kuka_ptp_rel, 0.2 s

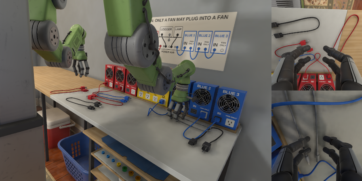R joints -6 15 28 57 137 124 -28, 571 -150 18, 0 -1 -100, -99 17 0, 34, tips 19 -25 147, 18 25 146, -18 25 147, -18 -25 146. L joints 44 -23 73 70 113 160 -23, 370 454 155, 8 0 -100, 0 100 0, 34, tips 18 25 147, 18 -25 147, -18 -25 147, -18 25 147. Torso joints 743. Base. Camera -169 -461 344, 75 62 -26, 65 -75 9

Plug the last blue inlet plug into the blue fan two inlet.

R: PTP_REL {A1 -0.08, A2 0.01, A3 -0.11, A4 -0.04, A5 0.12, A6 -0.20, A7 0.20}
R: GRIP(34.1)
L: PTP_REL {A1 -0.02, A2 0.05, A3 -0.03, A4 -0.03, A5 0.00, A6 -0.01, A7 0.03}
L: GRIP(33.9)
